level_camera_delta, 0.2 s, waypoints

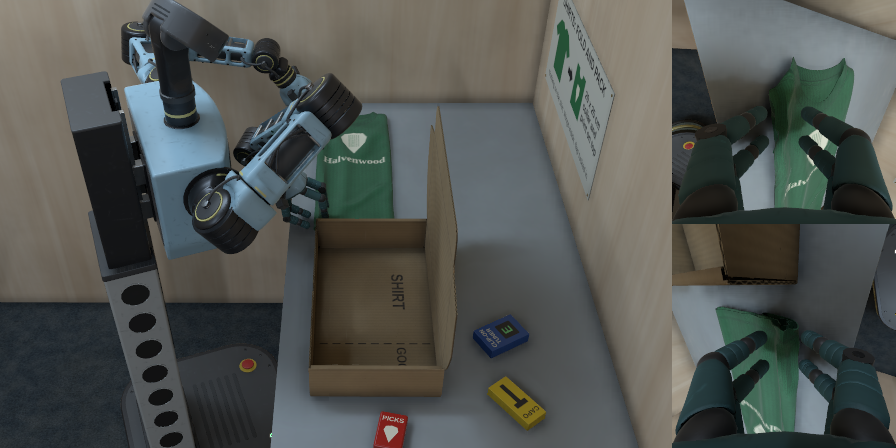R -62 1186 1397, 57 82 -1, -82 57 1, 34, tips 19 -25 131, 19 26 131, -19 25 131, -19 -25 131. L -59 1187 1787, 57 82 -1, 82 -57 -1, 34, tips 19 25 131, 19 -25 131, -19 -25 131, -19 25 131. Base. Camera 1222, -1 66 75, 100 1 0

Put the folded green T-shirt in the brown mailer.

R503466503500500508503t500498500i500502500m500503500r500498500 L504472498500499509503t500502500i500498500m500498500r500502500 B500500500
